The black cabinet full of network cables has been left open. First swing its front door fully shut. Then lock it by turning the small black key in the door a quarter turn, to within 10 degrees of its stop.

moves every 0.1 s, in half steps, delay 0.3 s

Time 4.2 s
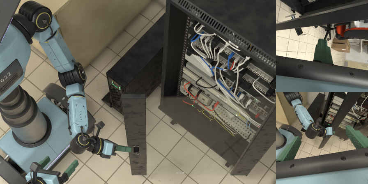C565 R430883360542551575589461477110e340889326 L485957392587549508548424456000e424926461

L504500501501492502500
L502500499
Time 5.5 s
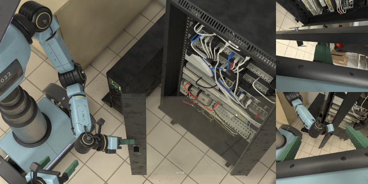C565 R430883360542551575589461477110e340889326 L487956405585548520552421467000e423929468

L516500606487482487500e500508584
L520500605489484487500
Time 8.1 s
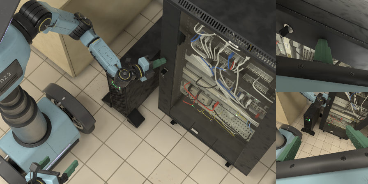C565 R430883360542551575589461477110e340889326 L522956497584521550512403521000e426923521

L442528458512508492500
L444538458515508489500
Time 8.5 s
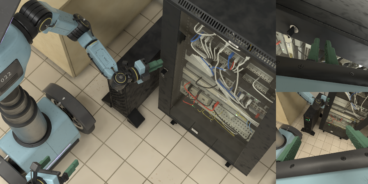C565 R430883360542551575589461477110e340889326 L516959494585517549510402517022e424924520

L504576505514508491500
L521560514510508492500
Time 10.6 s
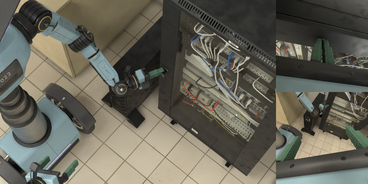C565 R430883360542551575589461477110e340889326 L520979496591502542504400497004e428927509

L503498503527500529500
L503498503527500529500
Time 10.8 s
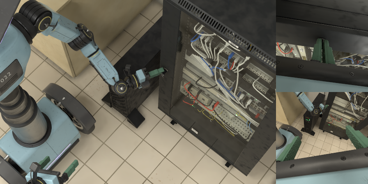C565 R430883360542551575589461477110e340889326 L520978496590507542513401489004e428926512

L503498503527500529500
L503498503527500529500
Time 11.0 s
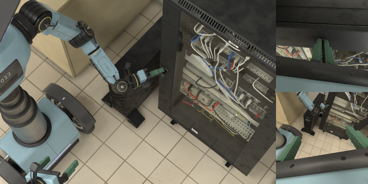C565 R430883360542551575589461477110e340889326 L520978496589513543524405480004e428925514

L503498503527500529500
L503498503527500529500
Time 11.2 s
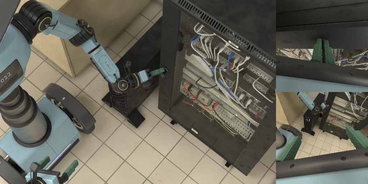C565 R430883360542551575589461477110e340889326 L520978496587519545534410472004e429925515

L503498503527500529500
L503498503527500529500
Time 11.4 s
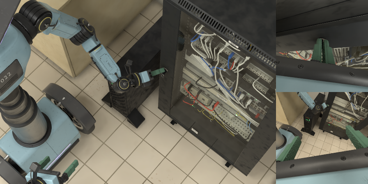C565 R430883360542551575589461477110e340889326 L520978496585525546544418464004e430924516

L505498503527500529500
L505498503528500529500
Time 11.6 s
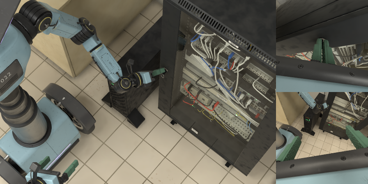C565 R430883360542551575589461477110e340889326 L520978496583528548550424458004e430924516

L505498503528500529500
L505498503528500527500
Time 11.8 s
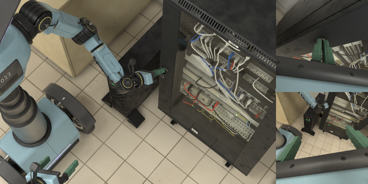C565 R430883360542551575589461477110e340889326 L520977496579534552560437450004e433923515

L505498503526500527500
L505500503527500529500
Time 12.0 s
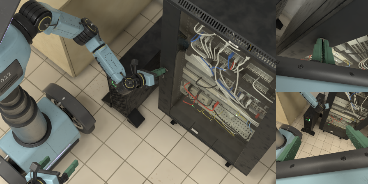C565 R430883360542551575589461477110e340889326 L521977495575537555566450444004e434923513

L505500503528500529500
L505500503526500527500
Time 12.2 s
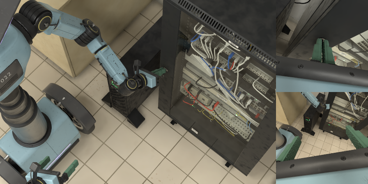C565 R430883360542551575589461477110e340889326 L521977495570540559571462440004e436922511

L505500503525500525500
L505500503523500526500
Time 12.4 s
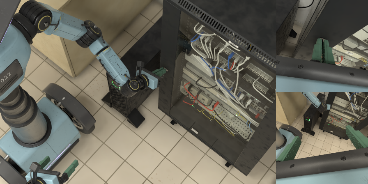C565 R430883360542551575589461477110e340889326 L521977495566542563574476437004e439922509

L505500503519500519500
hold
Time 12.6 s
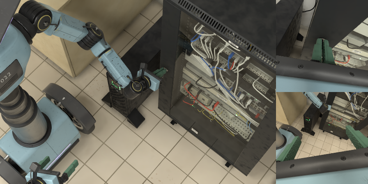C565 R430883360542551575589461477110e340889326 L521977495562543566576490436004e440922506

hold
L503500503503502501528
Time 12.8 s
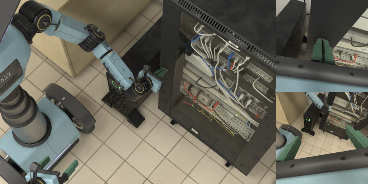C565 R430883360542551575589461477110e340889326 L521977495557543570577502436004e442921504

hold
hold
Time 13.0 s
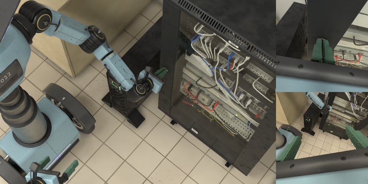C565 R430883360542551575589461477110e340889326 L521977495557542570577504436004e442921503

hold
hold
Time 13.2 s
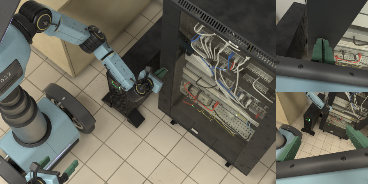C565 R430883360542551575589461477110e340889326 L521977495557542570576504436005e442921504

hold
L499498498500500500518
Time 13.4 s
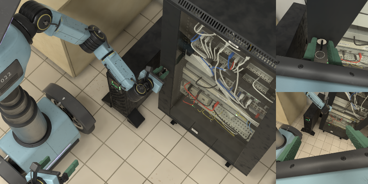C565 R430883360542551575589461477110e340889326 L522977495557542570576505435032e442921504

L489492487
L476484472500498500540
L461472452500500500526
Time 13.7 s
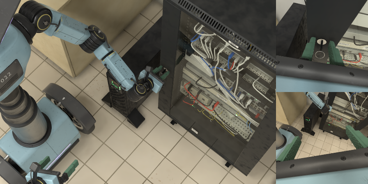C565 R430883360542551575589461477110e340889326 L522977495557542570576505435032e442921504

L450464439500500500537
L445462436
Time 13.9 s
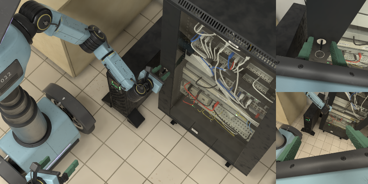C565 R430883360542551575589461477110e340889326 L520976493557542570576505435056e441922503

L450462439500498500521
L461470452
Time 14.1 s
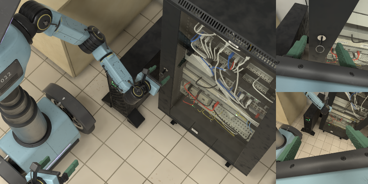C565 R430883360542551575589461477110e340889326 L515972487557542570576505435081e440923503

L472480465
L486490484
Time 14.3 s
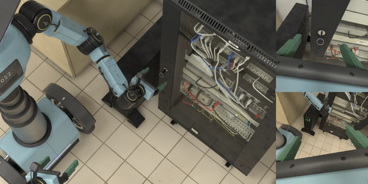C565 R430883360542551575589461477110e340889326 L510968480557542570576505435107e439924501

hold
L500500500
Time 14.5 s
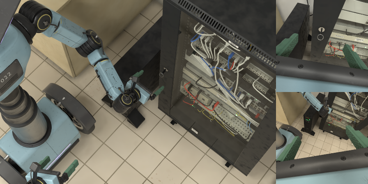C565 R430883360542551575589461477110e340889326 L506965476557542571576505436110e438925499

hold
hold
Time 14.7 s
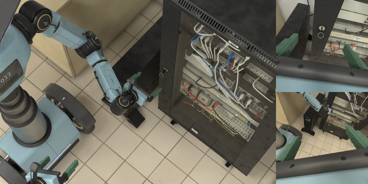C565 R430883360542551575589461477110e340889326 L505964474557542571576505436110e438925499

hold
hold
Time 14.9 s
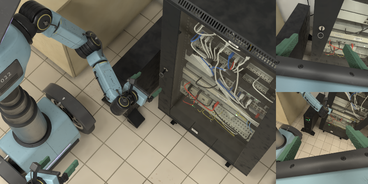C565 R430883360542551575589461477110e340889326 L505964474557542571576505436110e438925499

hold
hold
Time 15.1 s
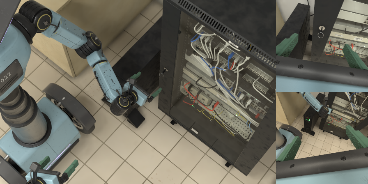C565 R430883360542551575589461477110e340889326 L505964474557542571576505436110e438925499

hold
hold
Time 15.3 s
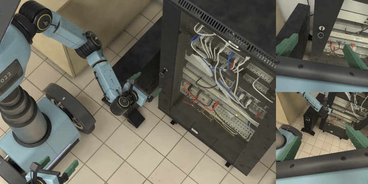C565 R430883360542551575589461477110e340889326 L505964474557542571576505436110e438925499

hold
hold
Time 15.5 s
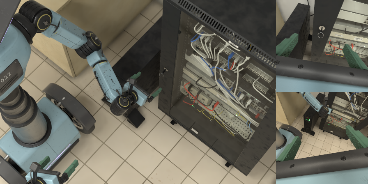C565 R430883360542551575589461477110e340889326 L505964474557542571576505436110e438925499

done
